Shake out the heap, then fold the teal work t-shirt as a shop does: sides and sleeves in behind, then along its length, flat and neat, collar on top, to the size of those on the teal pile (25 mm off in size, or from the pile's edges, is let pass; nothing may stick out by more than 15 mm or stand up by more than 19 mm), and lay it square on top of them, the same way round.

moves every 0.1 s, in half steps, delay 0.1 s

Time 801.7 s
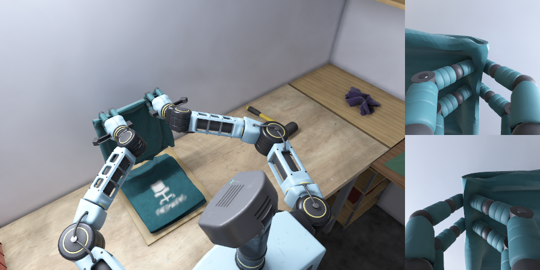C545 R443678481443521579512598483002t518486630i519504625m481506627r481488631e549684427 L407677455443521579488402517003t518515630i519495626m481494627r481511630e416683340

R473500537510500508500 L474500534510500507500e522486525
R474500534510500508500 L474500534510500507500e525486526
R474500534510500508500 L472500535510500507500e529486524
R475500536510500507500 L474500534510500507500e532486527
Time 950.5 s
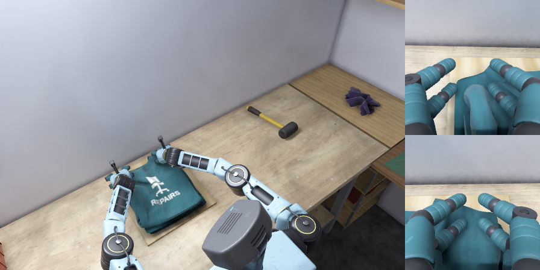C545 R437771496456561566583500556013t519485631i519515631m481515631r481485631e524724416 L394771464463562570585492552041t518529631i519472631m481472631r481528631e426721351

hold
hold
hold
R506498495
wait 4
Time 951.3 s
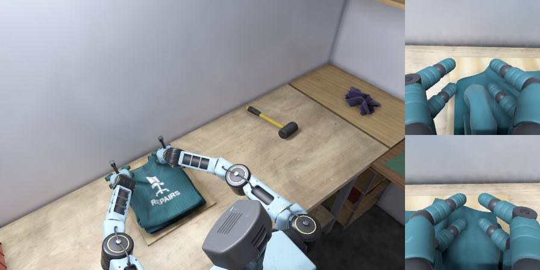C545 R438771496456561566583500555013t519485631i519515631m481515631r481485631e524723417 L394771464463562570585492552041t518528631i519472631m481472631r481528631e426721351

L504498494t500499500r500499500
R506500493 L506498493t501500500
R506502493 L508500494t500496499i500507499m500507499r500493499
R506504495 L510502493t500497500i500503500m500503500r500497500
L510502493t500495499i500508499m500508499r500492499
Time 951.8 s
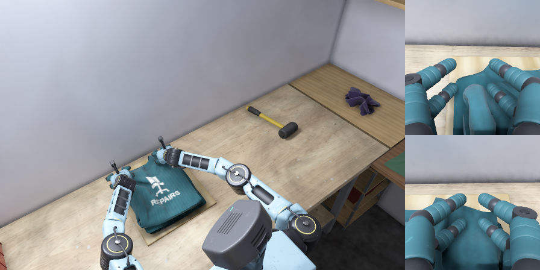C545 R438771495456561566583500556013t519485631i519515631m481515631r481485631e525723417 L395771464463562570585492552036t519527631i519474631m481474631r481526631e426721351

R505502496 Lt500501500i500500501m500500501r500500501
R505502496 Lt500501501i500499501m500499501r500502501
Lt500501501
R505502496497500499500r500500501 Li500498500m500498500r500503500
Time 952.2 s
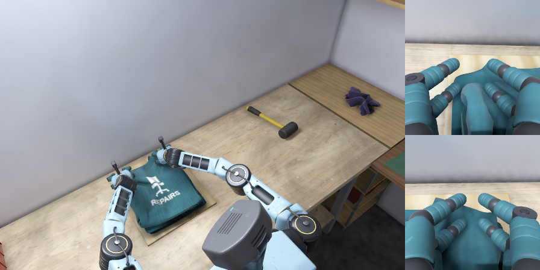C545 R438771496456561566583500556013t519485631i519515631m481515631r481485631e525724417 L396771463463561570585492552034t518526631i519476631m481476631r481524631e426721350

hold
hold
R505502496500500500500
Lt500499500i500501500m500501500r500499500
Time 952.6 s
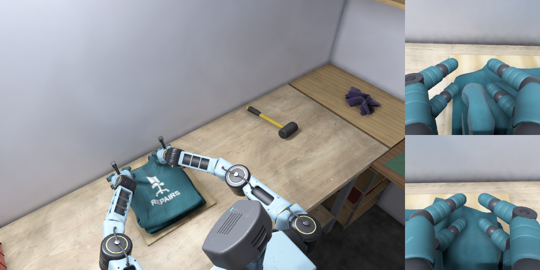C545 R438771496456562565583500556013t519485631i519515631m481515631r481485631e524724416 L395771463463562570585492552034t518525631i519475631m481475631r481526631e426721350

hold
Lt500498499i500503499m500503499r500497499
Lt500492498i500512497m500512497r500488497
Lt500497499i500504499m500504499r500495499
Lt500492498i500512497m500512497r500488497
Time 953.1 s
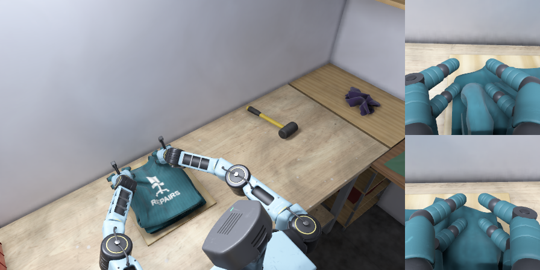C545 R438771496456562565583500556013t519485631i519515631m481515631r481485631e524724416 L396771463463562570585492552028t518522630i519478630m481478630r481523630e426721350

Lt500500501i500500501m500500501r500499501
Lt500494499i500509498m500509498r500490498
Rr500500499 Lt500501501i500500501m500500501r500499501
Lt500502501i500496502m500496502r500503501
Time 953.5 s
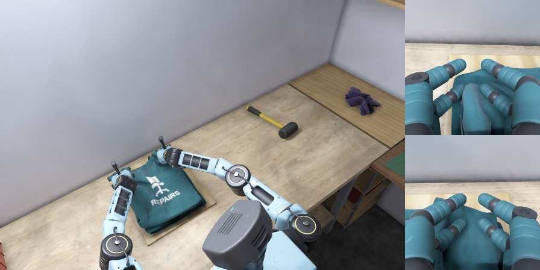C545 R438771496456562565583500556013t519485631i519515631m481515631r481485631e524724416 L396771463463562570585492552016t518517630i519485629m481484629r481517630e426721350

Lt500502501i500498501m500498501r500501500
Rm500501501 Lt500496499i500505499m500506499r500493498
Lt500499500i500502500m500502500r500498500
Lt500495498i500508497m500509497r500491497
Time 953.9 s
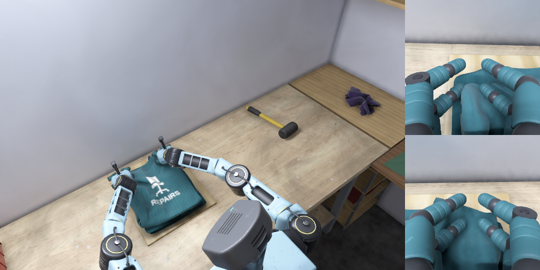C545 R438772496456562565583500556013t519485631i519515631m481515631r481485631e524724416 L395771463463562570585492552016t518517630i519485630m481484630r481516630e426721350

L503500497t500500501i500500501m500501500r500499500
Rr500500501 Lt500493498i500510496m500511496r500489496
Lt500501501i500499501m500500501r500500501
Rm500502500 Lt500494497i500509496m500510496r500489496
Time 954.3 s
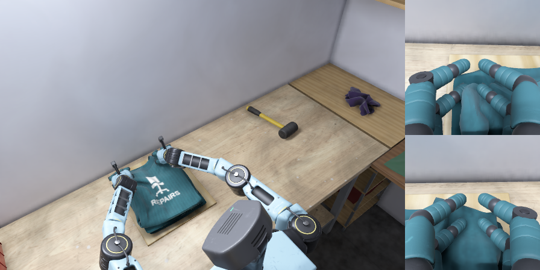C545 R438771496456562565583500556013t519485631i519515631m481515631r481485631e524724416 L396771463463562570585492552007t518514630i519490629m481489629r481513629e426721350

Lt500503501i500496502m500497501r500502501
Lt500495499i500506498m500508497r500491497
Lt500490496i500514493m500518491r500481491
Lt500482491i500524485m500527484r500472484
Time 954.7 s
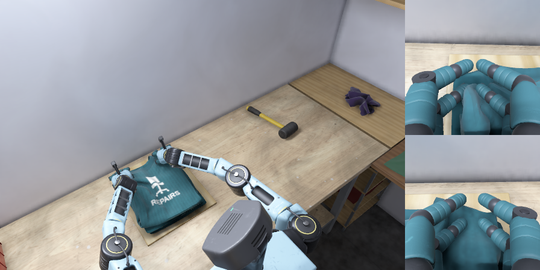C545 R438771496456562565583500556013t519485631i519515631m481515631r481485631e524724416 L396771463463562570585492552002t518512629i519493628m481490629r481512629e426721350

Lt500503502i500496503m500500501r500499501
Lt500497499i500505498m500510496r500489496
Lt500503502i500496503m500500501r500499500
Lt500495499i500506498m500510496r500489496
Lt500500502i500498503m500497501r500503501
Lt500499501i500499502
Lt500498501i500500502
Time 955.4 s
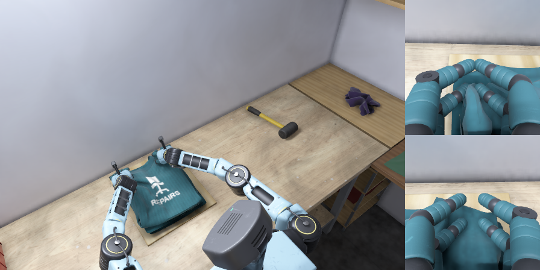C545 R438771495456562565583500556013t519485631i519515631m481515631r481485631e524724416 L396771463463562570585492552000t518509630i519496629m481491630r481510630e426721350

Lt500496500i500503501
Lt500496501m500499501
Lt500495500i500505500
Rr500500499 Lt500494499
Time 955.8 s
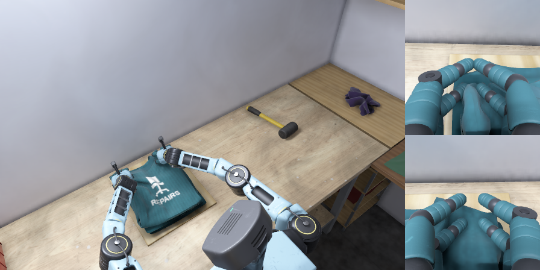C545 R438771495456562565583500556013t519485631i519515631m481515631r481485631e524724416 L396771463463562570585492552000t518508632i519495632m481488631r481513631e426721350

Lt500496498i500505498m500503499r500499500
Lt500490495i500515493m500513495r500489496
Lt500482490i500526484m500524488r500477489
Rm500501501 Lt500475484i500535473m500532479r500468480
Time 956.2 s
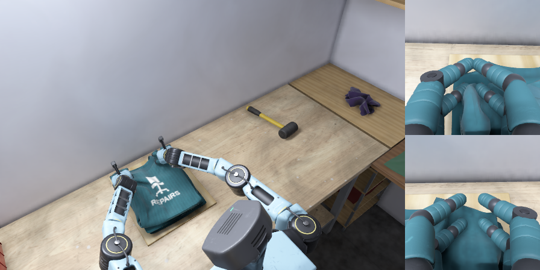C545 R438772496456562565583500556013t519485631i519515631m481515631r481485630e524724416 L396771463463562570585492552000t518506632i519495632m481492630r481510630e426721350

Rr500500501 Lt500475484i500536472m500530479
Li500535473m500530479r500469480
Lt500476485
hold
L501498497
L501494497
L501488497
R505502497m500502500 L501484497
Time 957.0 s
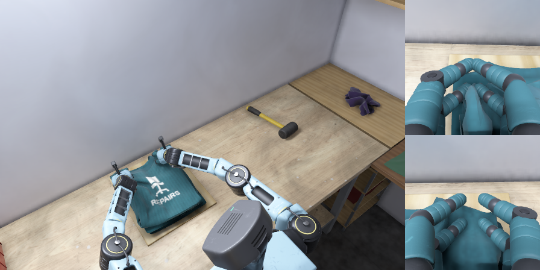C545 R438771496456562565583500556013t519485631i519515631m481515631r481485631e524724416 L396771463463562570585492552000t518505631i519496632m481493630r481509630e426721350

L501480497
R508502498 L501478497
L501476497
R509502500 L501476497
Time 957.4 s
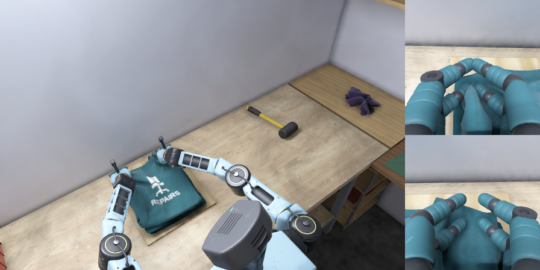C545 R438771496456562565583500556013t519485631i519515631m481515631r481485631e524724416 L395768463463562570585492552000t518505631i519496632m481493630r481509630e425719350

R509504500 L501478497
R509504500 L499478498
R509504500 L499480498502502499500
R510504502r500501499 L497480499505502496500
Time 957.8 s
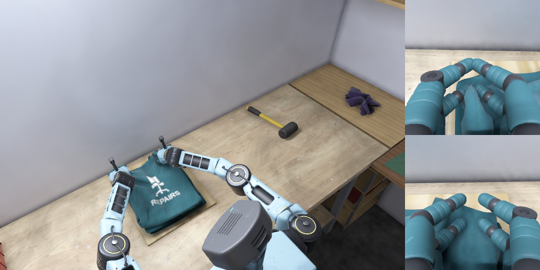C545 R438771496456562565583500556013t519485631i519515631m481515631r481484631e525724417 L395765463463562570585492552000t518505631i519496632m481493630r481509630e425718350

Rr500502499 L495482498506504493500
R510504502m500503501 L493482499507504492500
R512502501 L491482500507506492500
R512502503 L491482500507506492500
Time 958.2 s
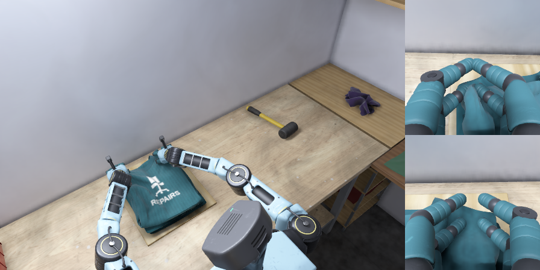C545 R439772496456562565583500556013t519485631i519515631m481514631r481484631e525724417 L394761463466561572586488550000t518505631i519496632m481493630r481509630e423717348

Rm500503502r500503500 L491484500507506492500
R510502502 L490486498506504493500
R510502502m500504502 L492488497506504495500
Rr500503499 L495492498503502497500
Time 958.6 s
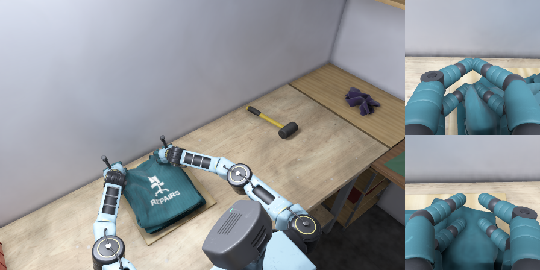C545 R439771497456562565583500556013t519485631i519515631m481514631r481484631e526724417 L392759464471559575586482547000t518505631i519496632m481493630r481509630e422718347

Rr500503499
hold
Rm500504501
hold
